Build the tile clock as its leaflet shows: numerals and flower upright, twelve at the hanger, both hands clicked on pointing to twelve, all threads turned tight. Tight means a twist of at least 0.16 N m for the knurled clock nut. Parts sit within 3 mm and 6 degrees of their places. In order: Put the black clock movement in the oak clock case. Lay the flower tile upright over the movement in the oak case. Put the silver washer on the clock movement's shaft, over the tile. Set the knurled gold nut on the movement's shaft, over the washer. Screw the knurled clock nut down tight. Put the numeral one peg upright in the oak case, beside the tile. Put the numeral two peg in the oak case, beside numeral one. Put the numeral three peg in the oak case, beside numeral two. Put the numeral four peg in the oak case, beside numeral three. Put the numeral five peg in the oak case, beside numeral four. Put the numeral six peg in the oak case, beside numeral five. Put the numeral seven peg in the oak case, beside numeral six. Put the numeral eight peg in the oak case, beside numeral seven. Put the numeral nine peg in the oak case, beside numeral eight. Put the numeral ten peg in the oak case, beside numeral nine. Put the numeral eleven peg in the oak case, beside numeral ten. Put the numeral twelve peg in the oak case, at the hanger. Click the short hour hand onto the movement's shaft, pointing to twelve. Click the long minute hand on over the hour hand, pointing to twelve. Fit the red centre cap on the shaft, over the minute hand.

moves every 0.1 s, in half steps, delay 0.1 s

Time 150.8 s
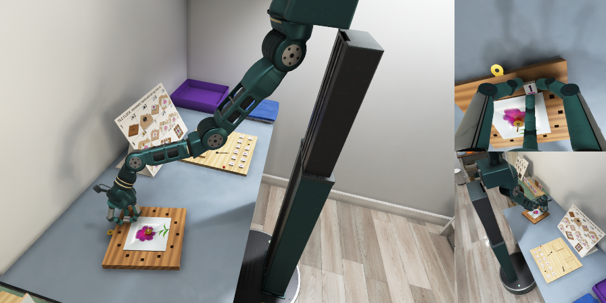C537 R427704410500600500568500574027t500476653i519511652m482510653e500626441

R503456508i503502500
R518442534500502500500
R538440566500504498500
R556456592500506498500
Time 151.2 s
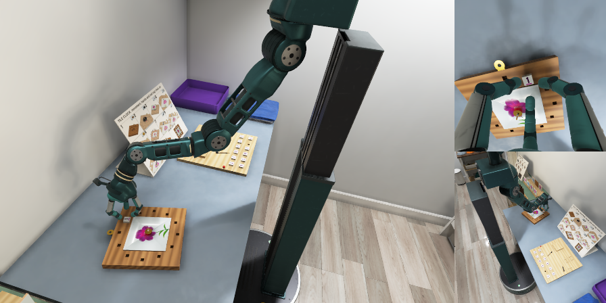C537 R430694415499600500568501573035t500473653i522513652m478513653e508632446

R568480608500508498500
R575496614502508498500
R578502611502508498500
R582502609502508498500
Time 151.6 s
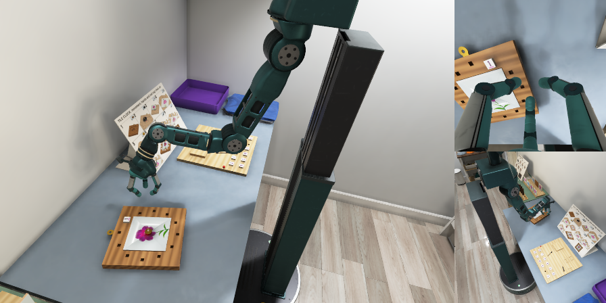C537 R445689438500600499572501569036t500473653i522513652m477513653e526640455

R586502606502508498500
R588502606502508498500
R589502604500506500500
R593502601500506500500
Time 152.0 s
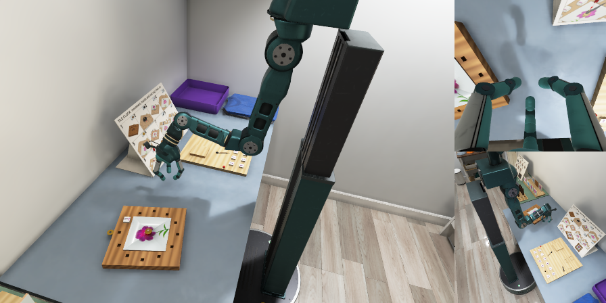C537 R464689461500600499576501565036t500473653i522513652m477513653e543642457

R595502599502508498500
R596502595502508498500
R598502595502506498500
R600502592502506498500
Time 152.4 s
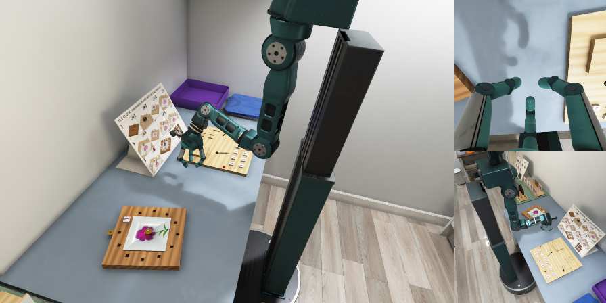C537 R485689482499600499580501560036t500473653i522513652m477513653e551643453

R602502590502506498500
R604504590502506498500
R604504588504508498500
R599508580505510495500
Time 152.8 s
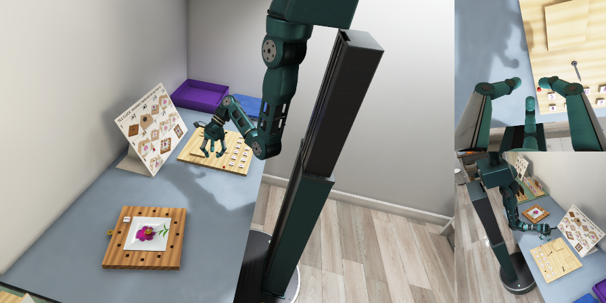C537 R507690502499600499582501557036t500473653i522513652m477513653e549643453

R591516571505510495500
R567524554
R540528533
R518520516500500498500
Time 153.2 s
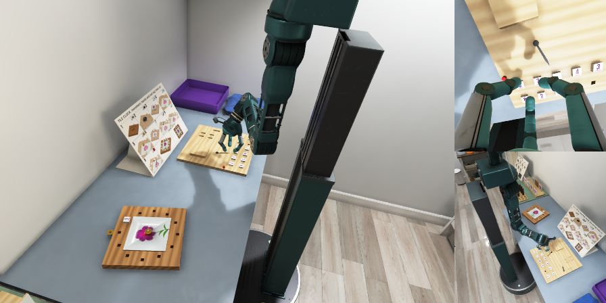C537 R524694515500600502585499552036t500473653i522513652m477513653e548643458

R506508503
hold
hold
hold
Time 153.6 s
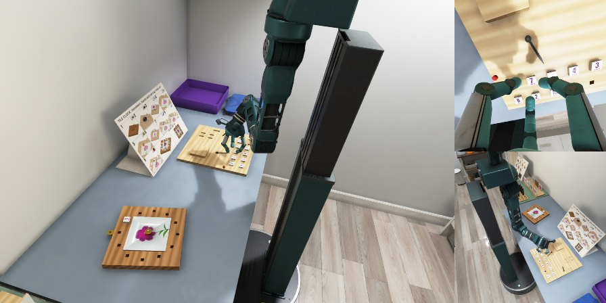C537 R526695516500600502585499552036t500473653i522513652m477513653e548643459

B493500500
B479500500
B467500500
B465500500
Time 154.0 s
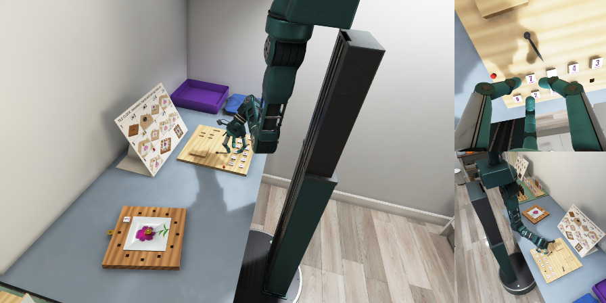C537 R530696515501600501585498552036t500473653i522513652m477513653e556643457

B473500500
B487500500
hold
R484504504
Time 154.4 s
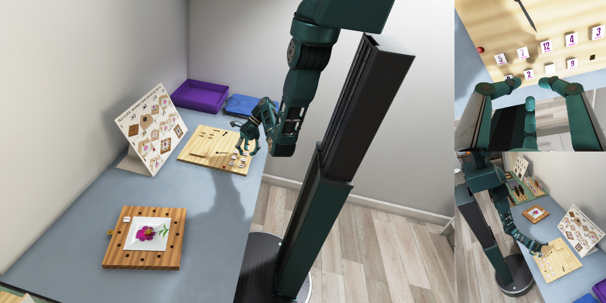C537 R542695512500600502585499552036t500473653i522513652m477513653e563643456

hold
hold
hold
hold
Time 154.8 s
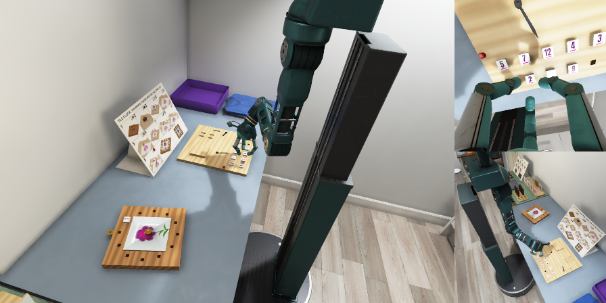C537 R540695513501600502585499552036t500473653i522513652m477513653e562643456

hold
hold
hold
R502514500
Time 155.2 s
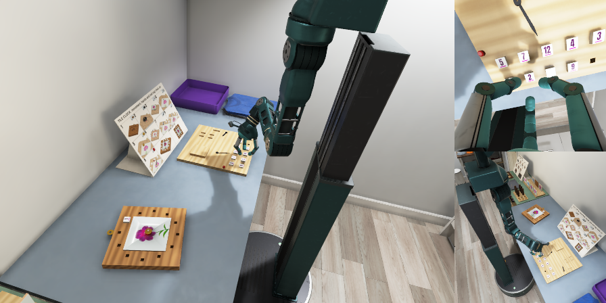C537 R540695513501600502585499552036t500473653i522513652m477513653e562643456

R504528500498498500500
R502534500
R498530502498498500500
R498518500
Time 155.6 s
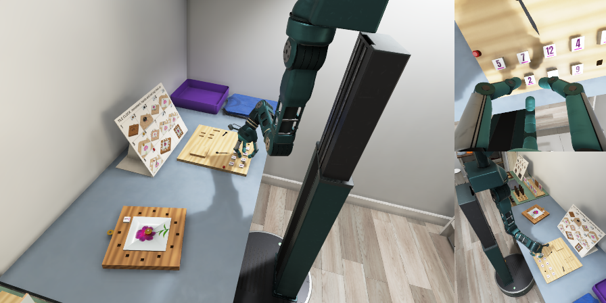C537 R541701513500600500585499553036t500473653i522513652m477513653e562643457

R500506500
hold
hold
R500518500
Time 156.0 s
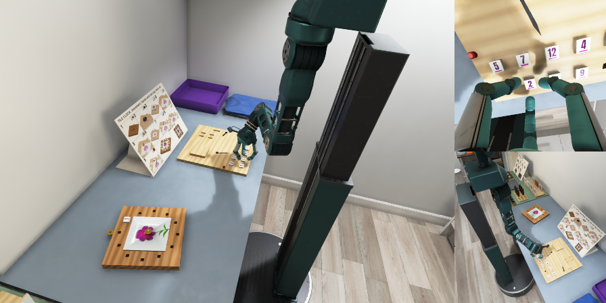C537 R541703513500600500585500553036t500473653i522513652m477513653e562643457

R498532500
R498524500500500502500
R500508500
hold
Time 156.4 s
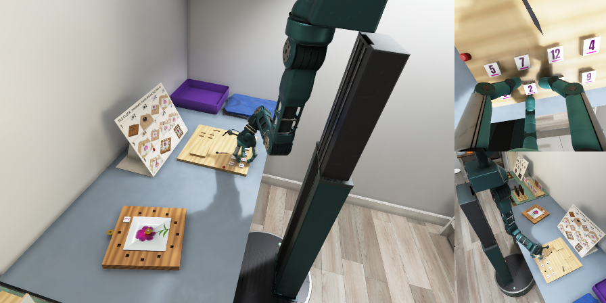C537 R540707513500600500585501553036t500473653i522513652m478513653e562642457

Rt500500499
Rt500504499i498499500m502499500
Rt500506500i496498500m504498500
Rt500504500
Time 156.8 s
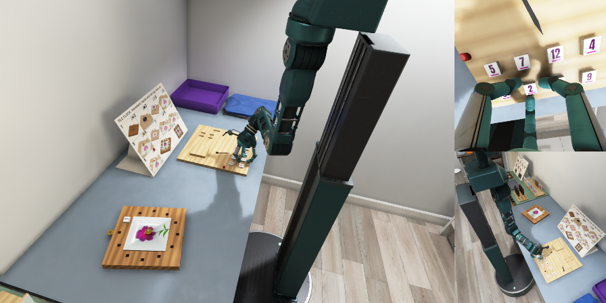C537 R541707513500600500585500553031t500477652i521512652m479512652e562642457

Rt500504500i496498500m504498500
Rt500501500i496498500m504498500
Ri496498500m504498500
Rt500499500i500500501m504498500
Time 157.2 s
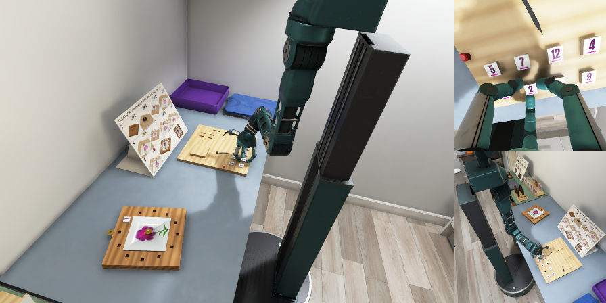C537 R540707513500600500585500553024t500478653i517510653m483510653e562642457

Rt500502499i499499499m501499499
Rt500506498i495497497m505497497
Rt500509496i490494495m508495495
Rt500510496i489493495m510494495
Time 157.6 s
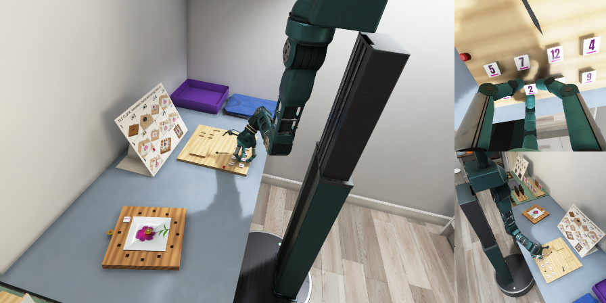C537 R540707513499600500585500553022t500479652i516510652m484509652e562642457

hold
hold
R500478498
R493454495
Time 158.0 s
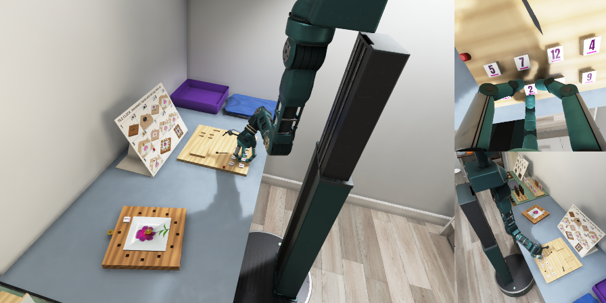C537 R540706513499600500585500553021t500480652i516509652m485509651e562643457

R465448474500498500500
R434454452500496500500
R411472432500494500500
R400488424500494500500
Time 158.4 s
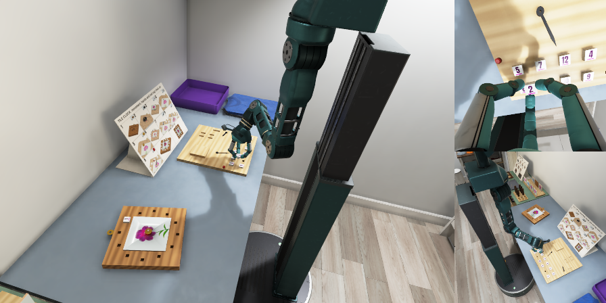C537 R528696503500600500583500555021t500480652i516509652m485509651e563643451

R397496420500492500500
R397500420498492502500
R397500420498494502500
R399500418498494502500
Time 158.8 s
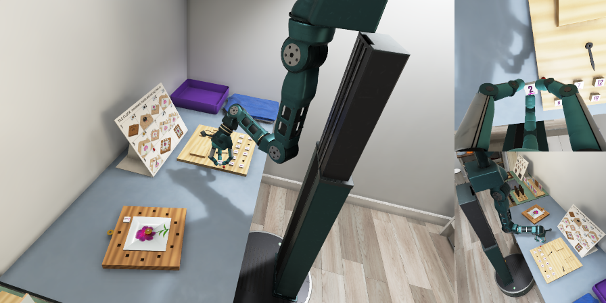C537 R505696486501600500580499560021t500480652i516509652m485509651e565643449

R399500416499492504500
R399502416499492504500
R401500414500494502500
R403500413498494502500
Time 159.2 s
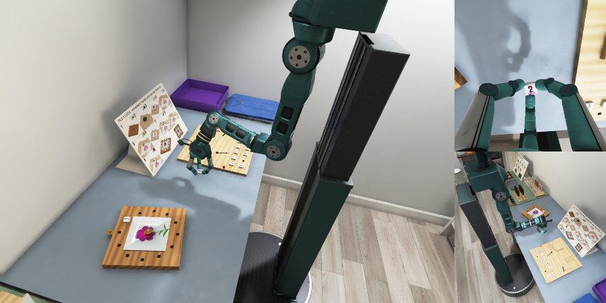C537 R484696467501600501577499564021t500480652i516509652m485509651e558642454

R403500413498492502500
R402500411498492502500i490493495m508494496
R404500409498492502500i490493495
R406500409498492502500i490493495
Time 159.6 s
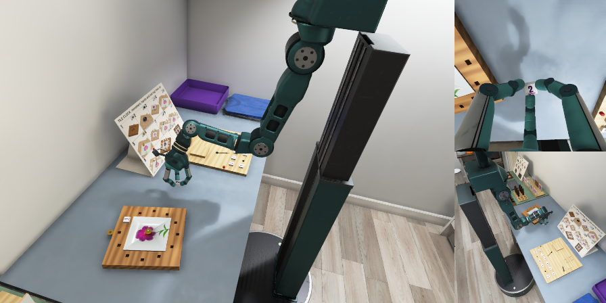C537 R463696448501600500573499569021t500480652i516509652m484509651e541640454

R406500407500494502500i490493495
R408502409500494502500i490493495m508494496
R417506414498492502500i490493495m508494496
R428514424498492502500i490493494m508494496
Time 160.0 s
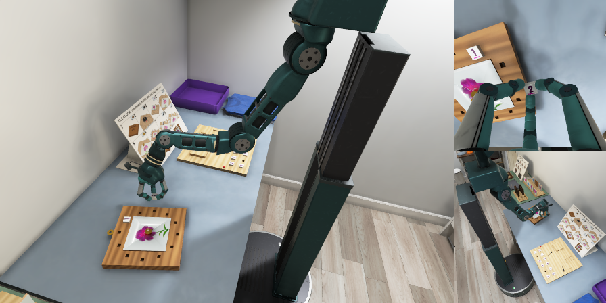C537 R444696428501600500569499573021t500480652i516509652m484509651e521631447

R451522448i490492494m508494496
R472526473i490492495m508494496
R489518491i491493495m508494496
Ri491493495m508494496
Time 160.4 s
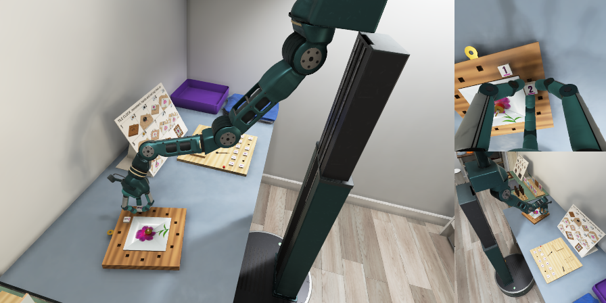C537 R436701420500600500567500574021t500480652i516509652m484509652e511624443

Ri490492495m508494496
Ri490492495m508494496
Ri491492495m508494496
R500504498500498500500i491492494m508494496
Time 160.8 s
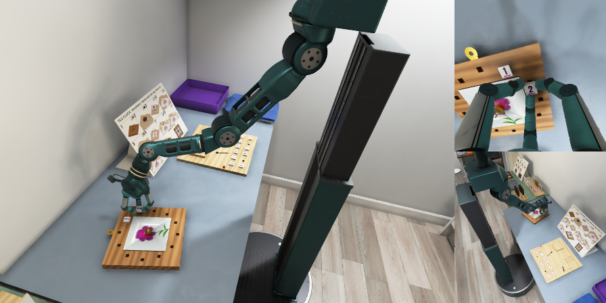C537 R436701420500600500567500574021t500480652i516509652m484509652e511625443

R500510498500496500500i490492494m508494496
R500516498i491492494m508494496
R500518500i491492495m508494496
R500512500i491492495m508494496
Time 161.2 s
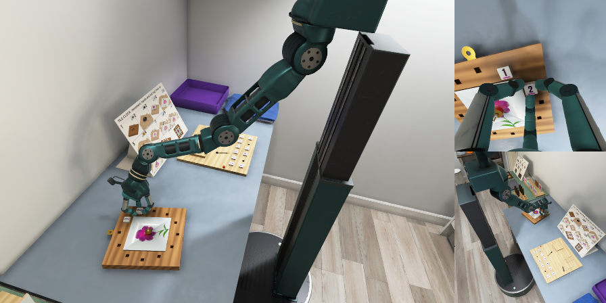C537 R436704420500600500566500575021t500480652i516509652m484509652e509623443

Ri491492495m508494496
Ri491492495m508494496
Ri491492495m508494496
Ri491492495m508494496
Ri491492495m508494496
Rt500504498i495496497m504497498
R500500502t500501500i499500500m501500500
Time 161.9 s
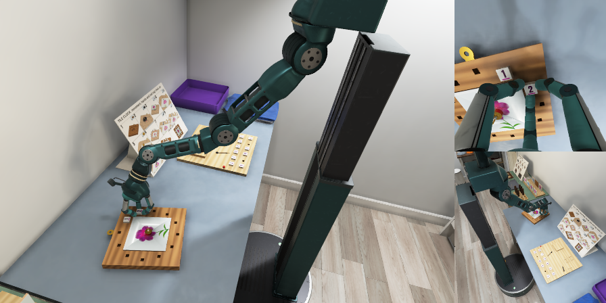C537 R436705420500600500566501575022t500479652i516509652m484509652e509623443

Rt500499500i501500500m499500500
R500498500t500498500i501501500m499501500
Rt500498500i502501500m498501500
R498496500t500498500i502501500m498501500
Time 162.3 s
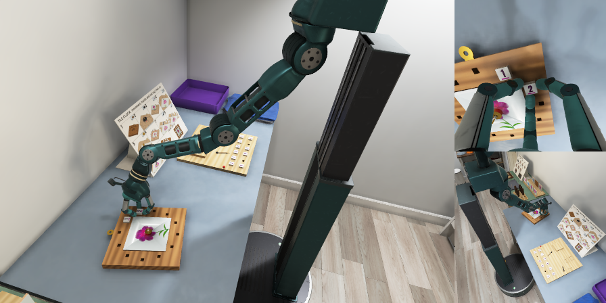C537 R437704420500600500566500575026t500477652i518510652m483510652e509623443

R500484502t500497500i503502500m496502500
R505464505i503502500m496502500
R524458527500502498500i503502500
R548464563502504498500m498501500
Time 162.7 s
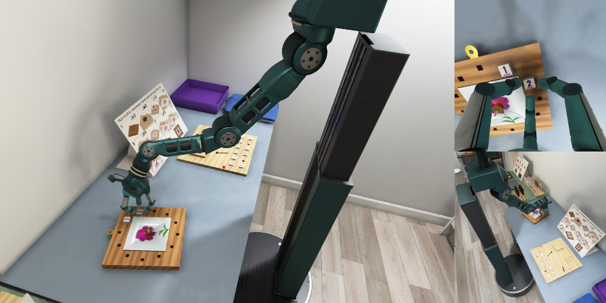C537 R438698422500600500566500575033t500474652i521512652m479512652e515627445

R567476588502506498500
R579488603500508498500
R582498611500506500500
R584502612500506500500
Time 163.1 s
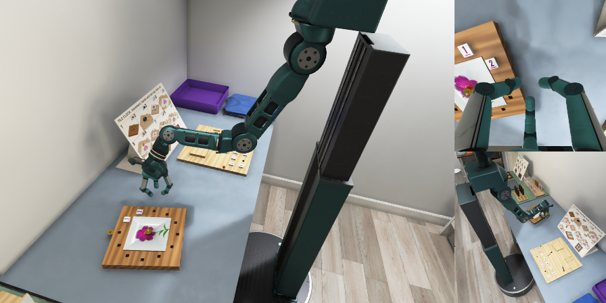C537 R455695444499600500570500571035t500474652i522513652m478513652e533637453

R584502610502508498500
R584502610502508498500
R584502610500506498500
R584502610500506498500
